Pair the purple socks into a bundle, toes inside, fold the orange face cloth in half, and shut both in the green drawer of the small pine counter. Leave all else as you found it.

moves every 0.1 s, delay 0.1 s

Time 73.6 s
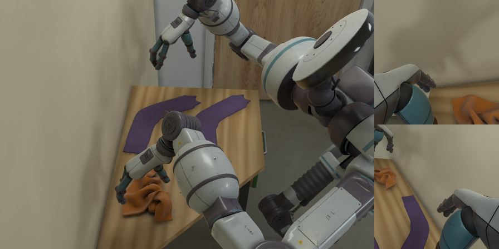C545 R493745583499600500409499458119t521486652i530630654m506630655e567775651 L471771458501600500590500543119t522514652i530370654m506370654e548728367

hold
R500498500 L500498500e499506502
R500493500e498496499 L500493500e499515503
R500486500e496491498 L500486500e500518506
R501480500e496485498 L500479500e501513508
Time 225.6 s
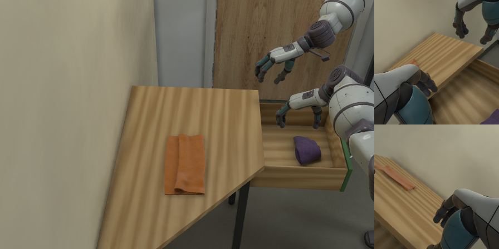C545 R584777596466594495407466486050t521523653i530594655m506593654e703711687 L604783538505600498597494477093t522499653i530385654m505385655e626710418

R486500488501499497500t500503500i500497500m500497500 L482498486501500502500t499496500i500505500m500503500
R472500476501498494500t500506499i500495499m500498500 L464496473501500504500t499493500i500508500m500506500
R463500468501498492500t500501500i500498500m500499500 L453495464502500505500t499490500i500510500m500509500e516489468
R463501469502498492500t500502500i500497500m500499500 L453496464502500505500t500489500i500511500m500511500e515488470
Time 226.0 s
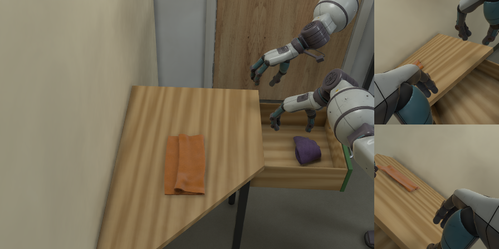C545 R577777590471596495406471484043t522526653i530590654m506591654e695713684 L595782532502600499597498477083t521494653i530392654m505389655e629709413

R465500471502498493500t500499500i500501500 L454494465501500505500t500489500i500511500m500511500e515490473
R466499472502498493500 L456495466501500505500t500489500i500511500m500511500e515494476
R466498472501498493500i500501500 L456494466502500505500t500490500i500505500m500511500e515494477
R465501470501498493500 L456496465502500505500t500492500i500505500m500506499e513494481
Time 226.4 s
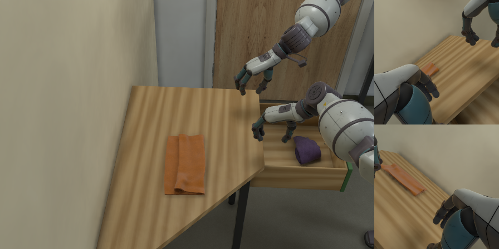C545 R562777578482598497404482481044t521526653i530590654m506591654e675714673 L576780517495600501597505477056t521480653i530405654m505403655e635705402

R464503468501498495500 L453499466501500504500t500498500i500504500m500505500
R462504467501498496500e459501463 L452502469501500503500t500498500
R463509466501499497500e461502461 L452507471t500496500i500503500m500503500
R462509464e463504459 L451509473500501500500t500501500i500500501m500501500
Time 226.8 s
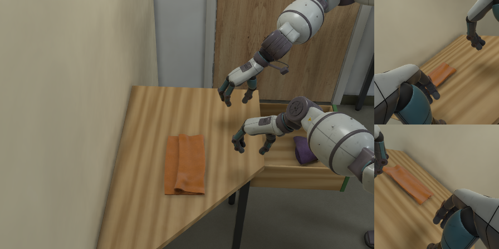C545 R550779566490599498403490478044t521526653i530590655m506591654e658715659 L559780505491600502597509477046t521476653i530409654m505409655e639703396

R463511463501500499500 L450511474500501499500t500497500i500502500m500501500
R462512463 L450512474500501499500t500501500i500499500m500499500e492499510
R461511463500500500500 L450512474e490499513
R463512464500500500500 L451512475499501499500i500499500
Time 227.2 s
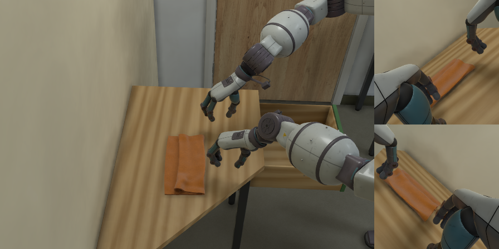C545 R532783549494600499403493477044t521526653i530590655m506591654e643717641 L535784493493600502597507475043t521474653i530410655m505410655e637703398

R466515467500500500500 L455515476
R470519471500500500500 L460518480
R480522481e488508467 L474523486500500500500
R489524490 L487525494
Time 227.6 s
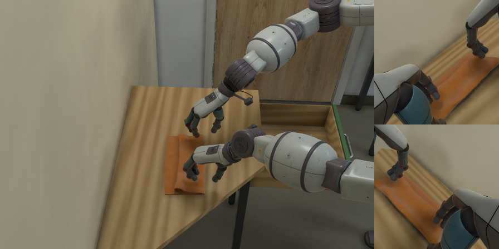C545 R518790536496600499403496477044t521526653i530590655m506591654e632720621 L517791483495600501596505474045t521475653i530410655m505409655e632704406

R497525498 L496525499
R501525500 L501525501e498512506
R500515501 L501515501
L500506501
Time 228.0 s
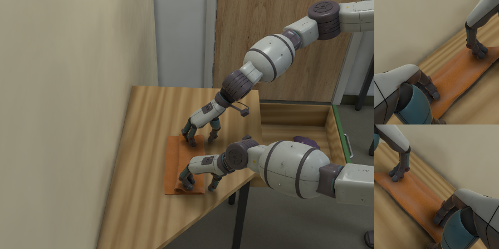C545 R516799535494600498403494477043t521526653i530589654m506590654e631725615 L516800482495600502596506474045t521475653i530410654m505410654e631710410

hold
hold
Rt500503500i500497500m500498501 Lt500496500i500503500m501503500
R500505501t500504500i500496500m500496500 L500505500t500495500i500505500m500505500
R499505500i500496500 L499505501
